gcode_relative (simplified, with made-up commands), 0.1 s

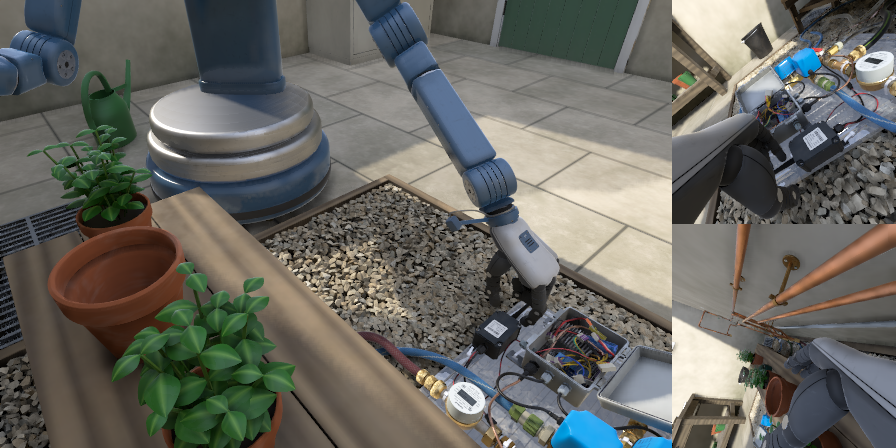R 831 -106 553, 2 100 1, 91 -1 -42, 136, tips 21 -16 175, 30 148 177, 6 149 178, -18 150 173, -40 147 146. L 639 770 94, -2 -3 -100, -68 -73 3, 26, tips 21 -36 177, 21 -106 178, 9 -62 105, -14 -57 93, -30 -55 85. Camera 1296 484 775, -80 -10 -59, -10 99 -2

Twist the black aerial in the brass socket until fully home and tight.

T1 G91 G1 X0.6 Y0.8 Z-0.2
T2 G91 G1 X5.0 Y3.5 Z-1.4 A-0.7 B-1.3 C-0.3 S18.6
T2 M100 (thumb) 0.0 -3.1 0.0
